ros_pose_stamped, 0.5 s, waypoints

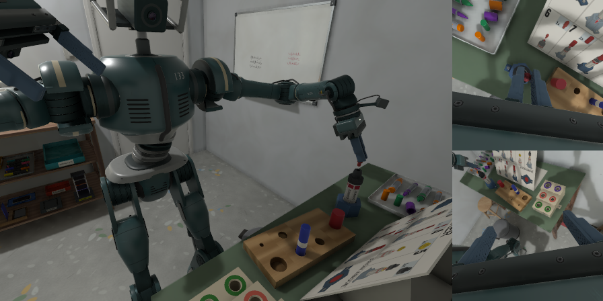R 335 -211 449, 47 57 -68, 68 -72 -13, 110. L 500 442 203, 47 13 -87, 26 -97 0, 12. Base. Camera 738 -234 496, -72 55 -43, 60 80 2
right_pose: {position: {x: 0.3349, y: -0.2109, z: 0.4493}, orientation: {x: -0.859, y: -0.316, z: -0.347, w: 0.204}}
right_gripper: {position: 0.1100}
left_pose: {position: {x: 0.5000, y: 0.4423, z: 0.2030}, orientation: {x: -0.960, y: -0.126, z: -0.249, w: 0.033}}
left_gripper: {position: 0.0124}
base: {forward: 0.0000, left: 0.0000, turn_left: 0.000}

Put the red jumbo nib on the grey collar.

right_pose: {position: {x: 0.3349, y: -0.2111, z: 0.4493}, orientation: {x: -0.859, y: -0.316, z: -0.347, w: 0.204}}
left_pose: {position: {x: 0.5009, y: 0.4489, z: 0.1989}, orientation: {x: -0.959, y: -0.134, z: -0.248, w: 0.034}}
left_gripper: {position: 0.0000}
